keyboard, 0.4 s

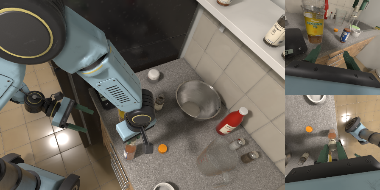R 44 612 238, -1 100 0, -84 -1 -55, 27. L -138 727 347, 93 34 -15, -16 0 -99, 74. Camera 817, 10 82 56, 99 -12 0

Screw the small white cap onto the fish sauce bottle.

R> f6 x26
